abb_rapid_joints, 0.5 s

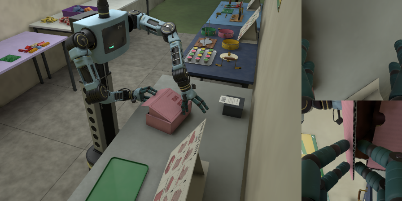R joints 30 13 -115 84 -77 -92 -65, 353 42 106, 94 30 19, 20 0 -98, 9, tips 19 -10 131, 19 15 130, -19 11 131, -19 -10 131. L joints 86 3 -123 58 74 -47 -109, 632 29 100, 47 0 -88, 88 0 47, 112, tips 18 66 131, 19 -66 131, -19 -66 131, -19 67 131. Torso joints 767. Base. Camera 1048 -997 919, -47 68 -57, 83 56 -3
T_ROB_R: MoveAbsJ [29.5,13.2,-114.8,83.9,-76.9,-91.9,-65.2], vmax, fine, tool0;
T_ROB_R: g_MoveTo 8.6;
T_ROB_R: Set_thumb [18.9,-10.0,131.1];
T_ROB_R: Set_index [18.6,14.8,130.5];
T_ROB_R: Set_middle [-18.6,11.0,130.9];
T_ROB_R: Set_ring [-18.6,-10.5,131.0];
T_ROB_L: MoveAbsJ [86.0,2.7,-122.7,58.3,74.4,-46.6,-108.6], vmax, fine, tool0;
T_ROB_L: g_MoveTo 111.7;
T_ROB_L: Set_thumb [18.4,66.3,131.0];
T_ROB_L: Set_index [18.6,-66.0,131.1];
T_ROB_L: Set_middle [-18.6,-66.3,131.0];
T_ROB_L: Set_ring [-18.6,66.6,130.9];
Set_torso [767.4];
Set_base [0.0,0.0,0.0];

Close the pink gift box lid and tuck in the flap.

T_ROB_R: MoveAbsJ [33.9,16.8,-113.1,94.7,-74.2,-90.5,-71.3], vmax, fine, tool0;
T_ROB_R: g_MoveTo 1.4;
T_ROB_R: Set_thumb [18.9,-10.6,131.2];
T_ROB_R: Set_index [18.6,6.7,131.2];
T_ROB_R: Set_middle [-18.6,11.0,130.8];
T_ROB_R: Set_ring [-18.6,-6.1,131.1];
T_ROB_L: MoveAbsJ [86.1,2.7,-122.8,58.4,74.3,-46.5,-108.4], vmax, fine, tool0;
T_ROB_L: Set_thumb [18.5,65.7,131.0];
T_ROB_L: Set_index [18.6,-68.0,130.6];
T_ROB_L: Set_middle [-18.6,-66.7,131.2];
T_ROB_L: Set_ring [-18.6,66.5,131.0];
Set_base [0.0,-0.1,0.0];
